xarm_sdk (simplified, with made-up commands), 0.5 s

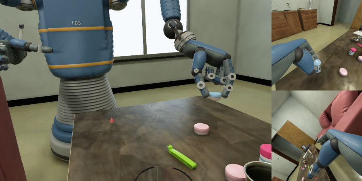R 586 -191 266, 65 75 -13, 75 -66 0, 154, tips 26 -17 196, 37 167 199, 7 168 200, -22 168 194. L 854 452 88, 42 -21 -88, -46 -89 0, 18, tips 26 -47 197, 27 -110 200, 11 -71 101, -19 -69 90. Camera 1393 15 273, -93 25 -25, 27 96 -6
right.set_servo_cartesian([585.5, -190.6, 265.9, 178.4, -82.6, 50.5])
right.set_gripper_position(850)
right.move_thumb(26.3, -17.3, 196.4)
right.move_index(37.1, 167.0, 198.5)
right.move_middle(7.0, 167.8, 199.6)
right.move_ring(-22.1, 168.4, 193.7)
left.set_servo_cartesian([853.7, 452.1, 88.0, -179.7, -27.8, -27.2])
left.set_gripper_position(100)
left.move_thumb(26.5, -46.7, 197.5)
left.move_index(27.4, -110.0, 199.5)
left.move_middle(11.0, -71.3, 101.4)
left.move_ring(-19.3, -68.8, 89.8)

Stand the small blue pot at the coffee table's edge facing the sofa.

right.set_servo_cartesian([585.4, -191.2, 265.8, 178.1, -82.7, 50.8])
left.set_servo_cartesian([876.8, 312.7, 87.7, -179.7, -27.3, -31.3])
left.set_gripper_position(17)
left.move_thumb(27.3, -56.5, 195.0)
left.move_index(28.6, -99.9, 197.6)
left.move_middle(11.0, -71.3, 101.3)
left.move_ring(-19.4, -68.9, 89.7)
